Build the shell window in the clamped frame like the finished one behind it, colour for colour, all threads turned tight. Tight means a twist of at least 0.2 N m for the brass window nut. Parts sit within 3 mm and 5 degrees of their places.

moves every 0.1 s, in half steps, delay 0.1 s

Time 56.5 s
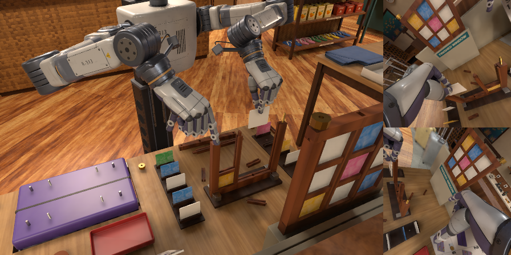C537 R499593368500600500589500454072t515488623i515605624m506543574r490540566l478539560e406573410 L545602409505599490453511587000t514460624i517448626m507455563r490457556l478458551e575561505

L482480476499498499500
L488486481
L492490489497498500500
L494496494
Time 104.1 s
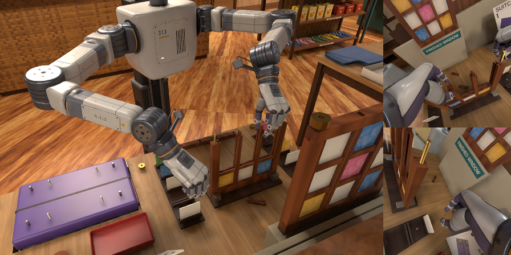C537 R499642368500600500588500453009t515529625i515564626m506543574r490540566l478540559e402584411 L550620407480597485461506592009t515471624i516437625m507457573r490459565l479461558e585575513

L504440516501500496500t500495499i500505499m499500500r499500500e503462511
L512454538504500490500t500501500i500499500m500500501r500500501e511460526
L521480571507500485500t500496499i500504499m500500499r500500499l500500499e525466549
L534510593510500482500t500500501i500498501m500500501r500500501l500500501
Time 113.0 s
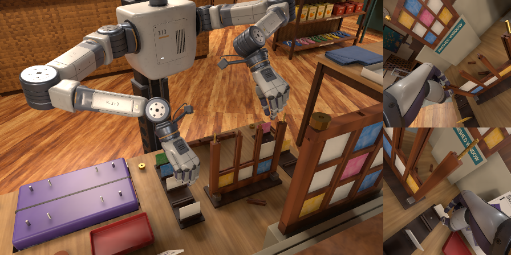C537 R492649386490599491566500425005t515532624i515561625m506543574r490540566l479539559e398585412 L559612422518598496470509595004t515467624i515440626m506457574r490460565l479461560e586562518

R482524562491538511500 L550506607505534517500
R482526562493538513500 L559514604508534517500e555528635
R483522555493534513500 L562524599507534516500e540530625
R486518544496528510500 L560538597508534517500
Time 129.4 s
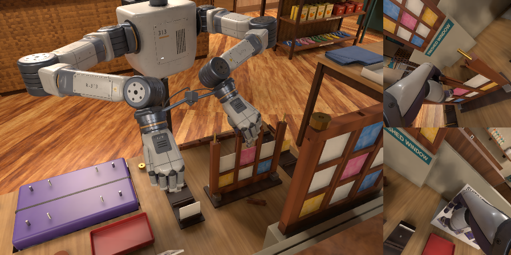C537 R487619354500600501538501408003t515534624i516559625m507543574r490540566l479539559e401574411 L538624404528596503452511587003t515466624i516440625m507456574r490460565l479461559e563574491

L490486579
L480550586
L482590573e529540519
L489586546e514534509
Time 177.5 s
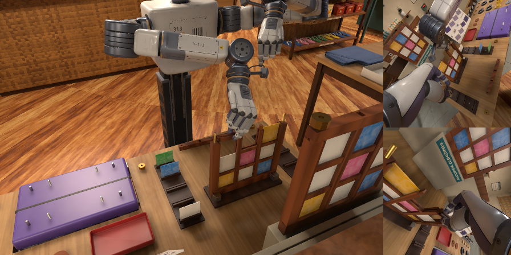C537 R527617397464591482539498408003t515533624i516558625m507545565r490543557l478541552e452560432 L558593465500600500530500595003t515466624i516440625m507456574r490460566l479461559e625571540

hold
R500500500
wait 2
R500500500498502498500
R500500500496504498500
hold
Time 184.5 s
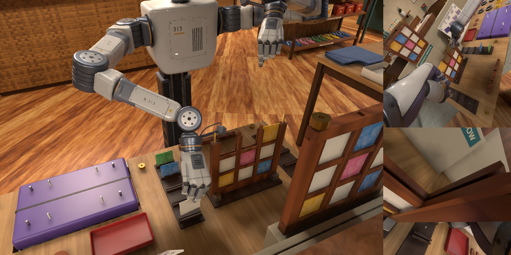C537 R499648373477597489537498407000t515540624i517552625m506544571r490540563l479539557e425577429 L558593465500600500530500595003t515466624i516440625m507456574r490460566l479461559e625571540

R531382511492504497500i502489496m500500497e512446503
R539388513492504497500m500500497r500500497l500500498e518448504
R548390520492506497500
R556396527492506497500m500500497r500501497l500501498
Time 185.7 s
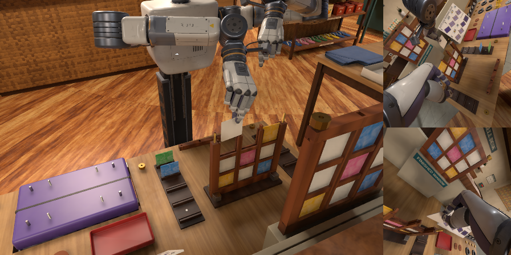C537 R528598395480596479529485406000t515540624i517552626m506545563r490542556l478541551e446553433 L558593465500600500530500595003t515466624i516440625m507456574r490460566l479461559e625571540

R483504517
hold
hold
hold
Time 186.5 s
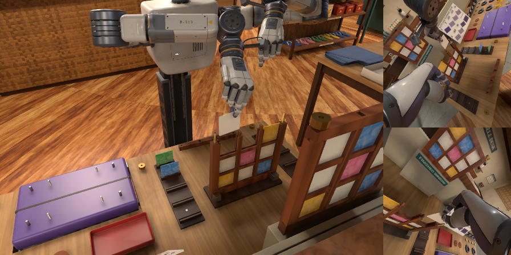C537 R526598398480596479529486405000t515540624i517552626m506545563r490543556l478542551e445553433 L558593465500600500530500595003t515466624i516440625m507456574r490460566l479461559e625571540

R502500500496506504500
R502502500496506504500
R502510500
R500520500
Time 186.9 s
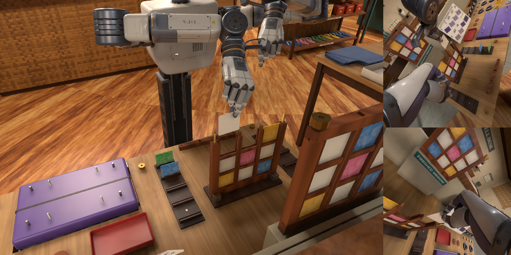C537 R526598397476595478526484405000t515540624i517552626m506545563r490543556l478542551e447553433 L558593465500600500530500595003t515466624i516440625m507456574r490460566l479461559e625571540

R500526500
R500526500
R502526500e504506498
R502532502
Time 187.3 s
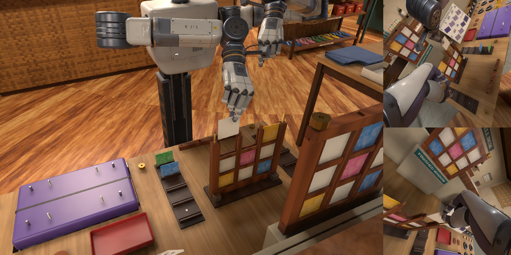C537 R526603397476595478526484405000t515540624i517552626m506545563r490543556l478542551e448555432 L558593465500600500530500595003t515466624i516440625m507456574r490460566l479461559e625571540

R502556502
R502582502
R500578500
R500552498e506520496
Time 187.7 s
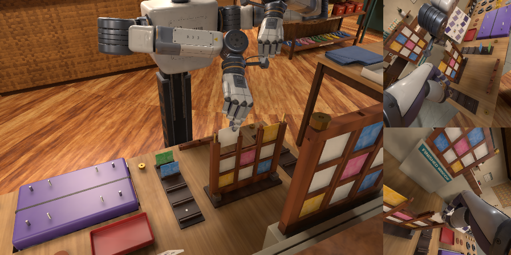C537 R527615398476594478526484405000t515540624i517552626m506545563r490543556l478542551e449561431 L558593465500600500530500595003t515466624i516440625m507456574r490460566l479461559e625571540

R500522500
R500506502t503511496
hold
hold
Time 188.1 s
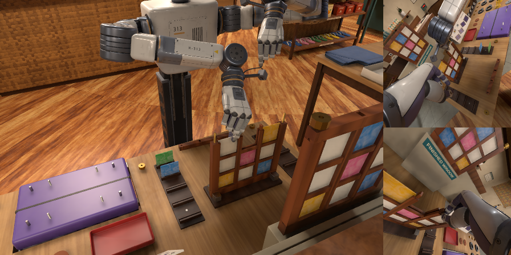C537 R527619398476594477526484405000t515540624i517552626m506545563r490543556l478542551e449562431 L558592465500600500530500595003t515466624i516440625m507456574r490460566l479461559e625571540

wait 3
Rt502508497i501491497
Rt500503499i500497499
Rt500499500i500501500
Rt500497500i500503500
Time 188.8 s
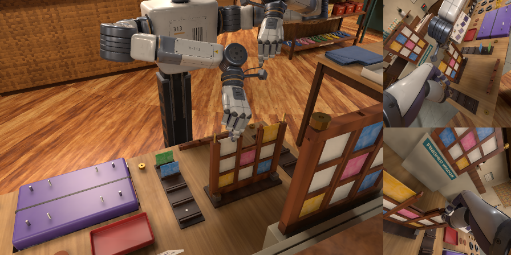C537 R527619398476594477526484405000t515540624i517553626m506545563r490543556l478542551e449562431 L558593465500600500530500595003t515466624i516440625m507456574r490460566l479461559e625571540

Rt501495500i500505500
Rt500493500i499507499m500498503r500498504l501498502
Rt500496500m500499507l501497503
Ri499503500m500500506r500498507l501498506
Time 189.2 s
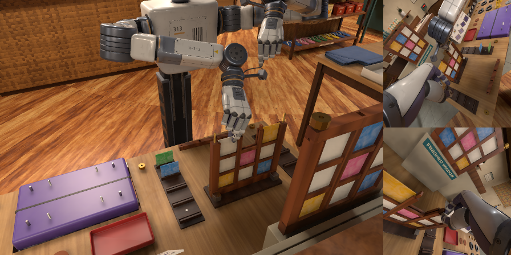C537 R527619398476594477526484405002t515534624i517558625m506544565r490542557l478541552e449562431 L558593465500600500530500595003t515466624i516440625m507456574r490460566l479461559e625571540

R500496500t500498500i499503500m500500503r500500504l500499505
R500480500m500500502r500500503
R494462504m500500502r500500502l500500502
R470470523504498496500m500500502r500500502l500500502
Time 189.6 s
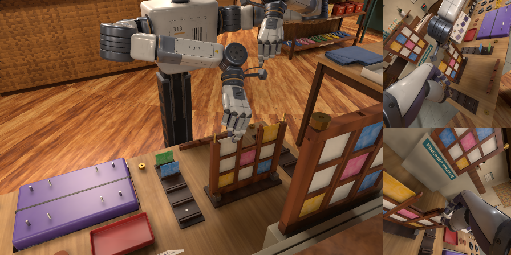C537 R527617398476594477526484405005t515532624i516562625m506543570r490541563l478539557e449560431 L558593465500600500530500595003t515466624i516440625m507456574r490460566l479461559e625571540

R440494545509496491500m500500502r500500502
R416528553511494489500m500500502e401508496
R412550548511492489500m500500502r500499501
R414570533513492489500m500500502r500499501
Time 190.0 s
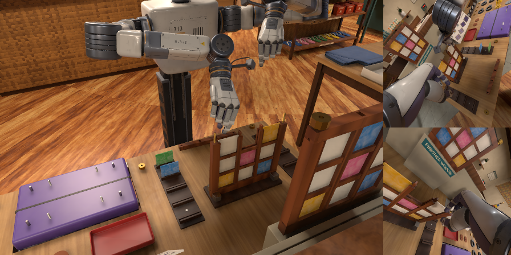C537 R515617406482597481528487405006t515532624i516562625m507543572r490541565l478539559e432561430 L558593465500600500530500595003t515466624i516440625m507456574r490460566l479461559e625571540

R420578523513494489500
R419582515513494489500
R419582511513494491500
R416582509513492491500e400544530
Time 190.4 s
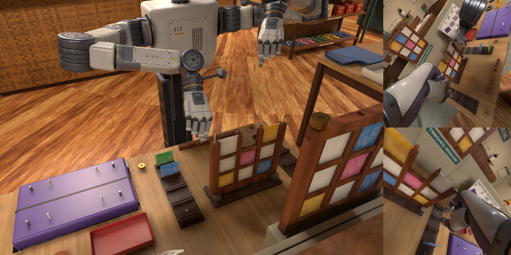C537 R500632410490599489532493406006t515532624i516562625m507543574r490540566l478539559e412571432 L558593465500600500530500595003t515466624i516440625m507456574r490460566l479461559e625571540

R418582509513492489500e403542538
R419580513511492489500e405540544
R423576514511494489500e408538548
R441558513509496493500e437526537
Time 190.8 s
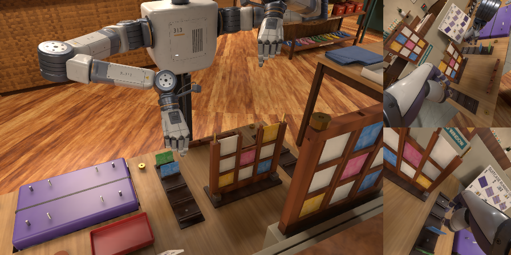C537 R484648413497600497537498407006t515532624i516562625m507543574r490540566l478539559e393579440 L558592465500600500530500595003t515466624i516440625m507456574r490460566l479461559e625571540

R461540509506498496500e460520525
R482518503e483506515
hold
hold
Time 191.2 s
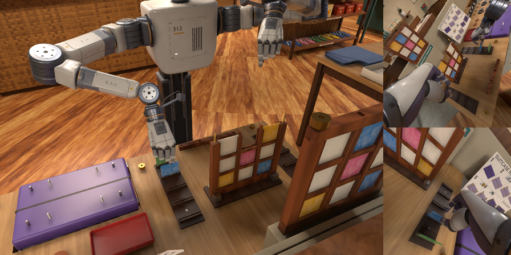C537 R477655414500600500538500407006t515532624i516562625m507543574r490540566l478539559e388581444 L558593465500600500530500595003t515466624i516440625m507456574r490460566l479461559e625571540

hold
hold
R500518502
R500534502
R500538502
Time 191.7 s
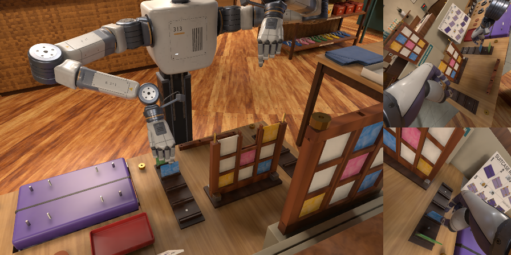C537 R477657415500600500538500407006t515532624i516562625m507543574r490540566l478539559e388582443 L558593465500600500530500595003t515466624i516440625m507456574r490460566l479461559e625571540

R500526500t500504500i500497500
R500516498
Ri500496500
Rt500504500i501496500
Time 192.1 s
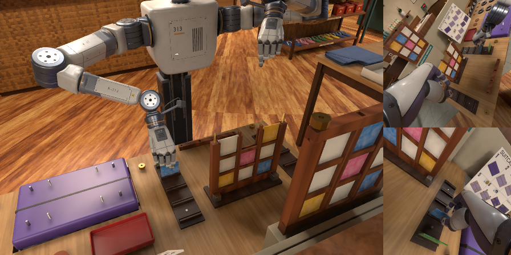C537 R477662415500600500538500407002t515535624i516560625m507543574r490540566l478539559e389584443 L558593465500600500530500595003t515466624i516440625m507456574r490460566l479461559e625571540

R500500500
Rt500503500i501496500
Rt500504500i500496500
hold
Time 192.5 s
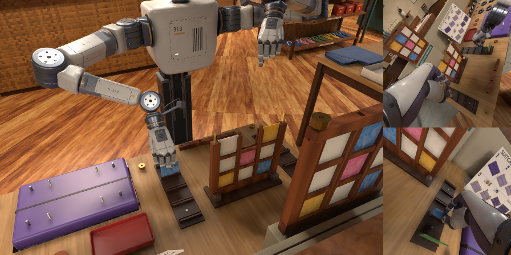C537 R477662414500600500538500407000t515538624i517556625m507543574r490540566l478539559e389584443 L558593465500600500530500595003t515466624i516440625m507456574r490460566l479461559e625571540

Rt500504500i500496500
Rt500501499i500498499
Rt500505498i501494498m500500499r500500499l501500499
Rt501509496i502490496m500500497r500500497l501500497
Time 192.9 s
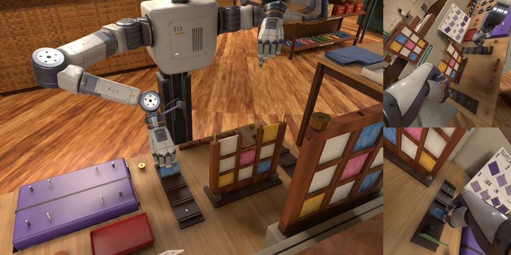C537 R477662415500600500538500407000t515539624i516554626m507543574r490540566l478539559e389584443 L558593465500600500530500595003t515466624i516440625m507456574r490460566l479461559e625571540

Rt501511496i502490496
Rm500500497r500500497
Rm500500497r500500497l501501498
Rm500500497l501501498
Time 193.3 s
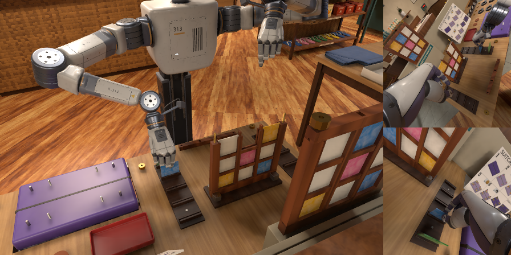C537 R477662414500600500538500407000t515541624i517553625m507543570r490540562l479539556e389584443 L558593465500600500530500595003t515466624i516440625m507456574r490460566l479461559e625571540

R500496500m500500497r500500497l501501498
R500476500m500500497r500500497l500500498
R506452501
R532428499498502500500m500500497r500501497l500500498
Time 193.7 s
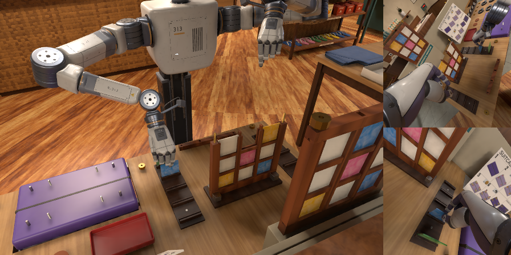C537 R477658414500600500538500407000t515541624i517553625m507544566r490540559l479540553e388583443 L558593465500600500530500595003t515466624i516440625m507456574r490460566l479461559e625571540

R560416499496504500500e544464470
R582412499496504498500e569458458 Le500502500
R588416497496506498500m500501498r499501499l500501499e579454459
R592416494496506498500
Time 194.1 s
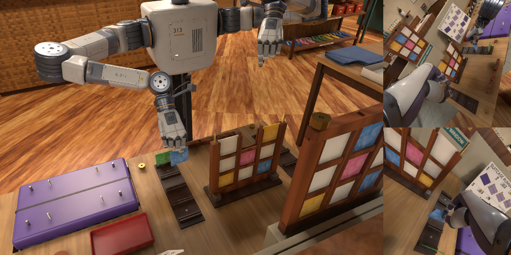C537 R491641414501600497535497406000t515541624i517553625m507544564r490541557l479540552e400575437 L558592465500600500530500595003t515466624i516440625m507456574r490460566l479461559e625571539

R588420493496506500500
R590416493496506500500r500502499l500501499
R589416489494506499500
R589418489494504499500e587454487
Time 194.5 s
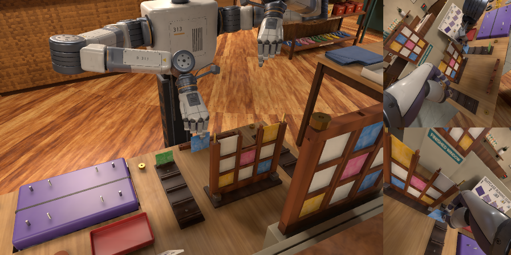C537 R508625412501600494531494405000t515541624i517553625m507545563r490543556l478542551e417568431 L558593465500600500530500595003t515466624i516440625m507456574r490460566l479461559e625571539

R587418487496504498500e586452493
R587416487496506498500
R585418487496506498500
R587418485494506499500
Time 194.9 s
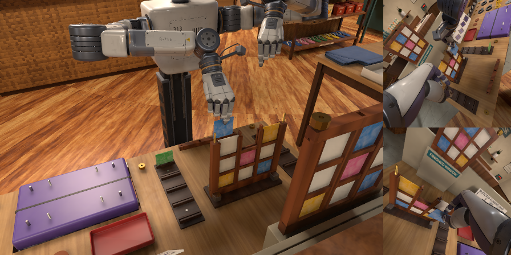C537 R525609410502600491528491404000t515541624i517553625m507545563r490543556l478542551e434559431 L558593465500600500530500595003t515466624i516440625m507456574r490460566l479461559e625571539

R585422483494506499500
R569442480
R545464480e547482510
R522490478498502500500
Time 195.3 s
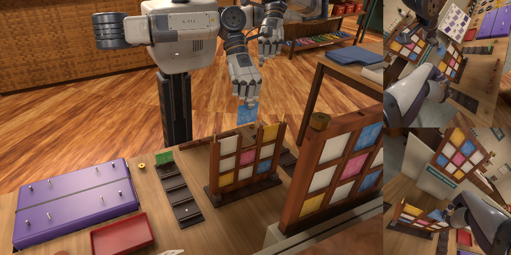C537 R539597406502599489525489404000t515541624i517553625m507545563r490543556l478542551e448554433 L558593465500600500530500595003t515466624i516440625m507456574r490460566l479461559e625571539

R506504477
R499512484
R499506492
hold
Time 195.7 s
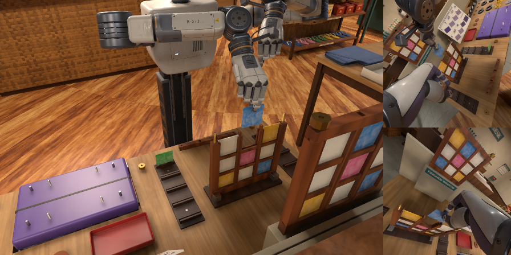C537 R540598403502599488524488404000t515541624i517553625m507545563r490543556l478542551e449554433 L558593465500600500530500595003t515466624i516440625m507456574r490460566l479461559e625571539

hold
hold
R500500500502498500500
R500502498504496500500t502510497
R498502498506494500500
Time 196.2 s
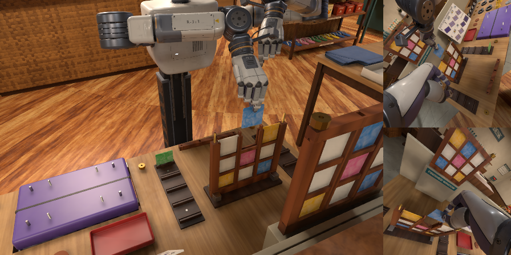C537 R540598403502599489525489404000t515541624i517553625m507545563r490543556l478542551e449555433 L558593465500600500530500595003t515466624i516440625m507456574r490460566l479461559e625571540

R498502500506494500500
R498510500
R500520500
R500526500
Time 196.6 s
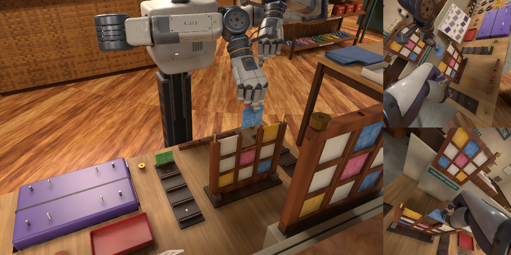C537 R540600403502600492528492404000t516541624i517553625m507545563r490543556l478542551e448556432 L558593465500600500530500595003t515466624i516440625m507456574r490460566l479461559e625571540

R502526500
R500526500
R500532500
R500558500e500522494
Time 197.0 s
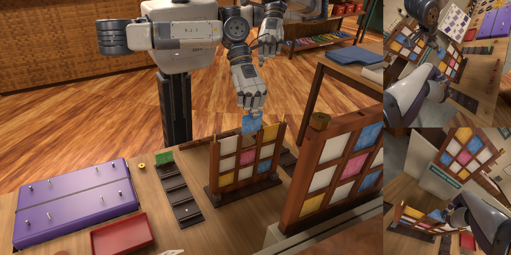C537 R540606403502600492528492404000t516541624i517553625m507545563r490543556l478542551e448559431 L558593465500600500530500595003t515466624i516440625m507456574r490460566l479461559e625571540

R500582500e501534492
R500576500e499534492
R500550500e498526494
R500522500e500510498
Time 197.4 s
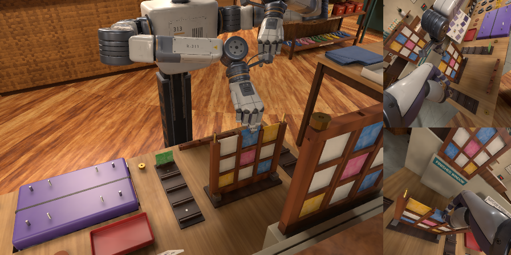C537 R540619403502600492528492404000t516541624i517553625m507545563r490543556l478542551e448565430 L558593465500600500530500595003t515466624i516440625m507456574r490460566l479461559e625571540

hold
hold
hold
hold
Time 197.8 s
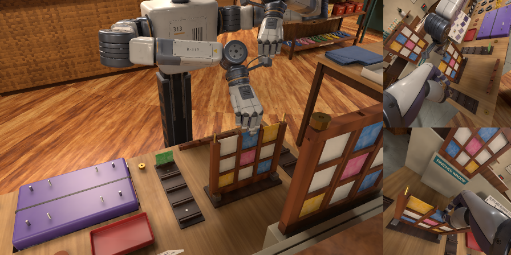C537 R540620403502600492528492404000t516541624i517553625m507545563r490543556l478542551e448565430 L558593465500600500530500595003t515466624i516440625m507456574r490460566l479461559e625571540

Rt501505498i500495498
Rt500499500i500499500
Rt500498500i500502500
Rt500496500i500504500
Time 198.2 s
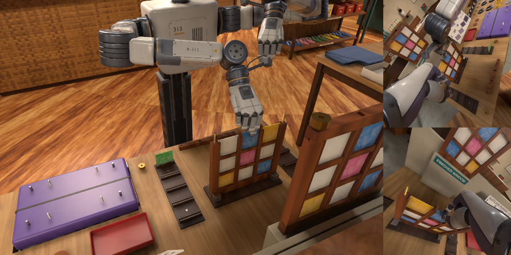C537 R540620403502600492528492404000t515539624i517554625m507545563r490543556l478542551e448565430 L558593465500600500530500595003t515466624i516440625m507456574r490460566l479461559e625571540

Ri500504500
hold
Rt500497500i499502500m500500502r500498504l500498504
Ri499502500m500499507l500499503
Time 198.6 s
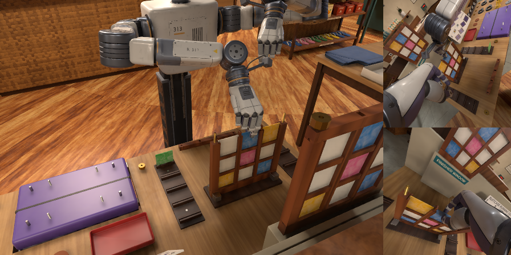C537 R540620403502600492528492404000t515536624i516558625m507545563r490543556l478541551e448565430 L558593465500600500530500595003t515466624i516440625m507456574r490460566l479461559e625571540

Rm500499505r500498507l501498506
Rr500500504l501499503
Rm500499504r500500503l500500502
Rr500500502l500500502
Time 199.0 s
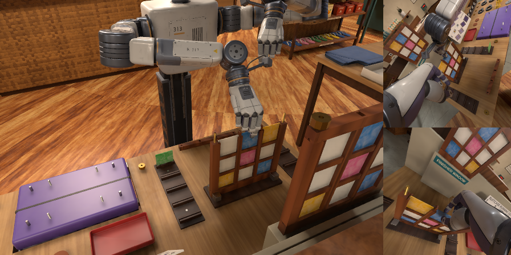C537 R540620403502600492528492404002t515535624i516559625m507543569r490541563l479539556e448565430 L558593465500600500530500595003t515466624i516440625m507456574r490460566l479461559e625571540

Rr500500502l501499502
Rm499500502r500500502l501499503
Rm499501502r500500502 Lt500505501i500493502m499500504
Lt499519502i500481503m498495522
Rr500499501 Lt499534501i503466502m497472544
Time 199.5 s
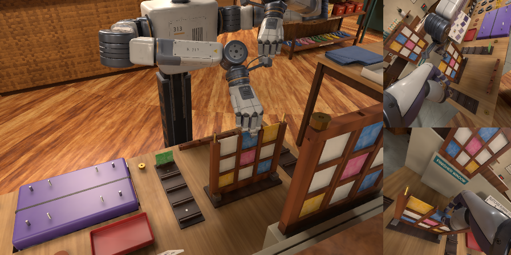C537 R540620403502600492528492404002t515535624i516559625m506543573r490541565l479539559e448565430 L558593465500600500530500595007t515468625i516437626m506457577r490460566l479461559e625571540

Lt500536499i507464498m500448545
Lt501530496i506473496m503448528
Li505486497m501464509
Lm501481500
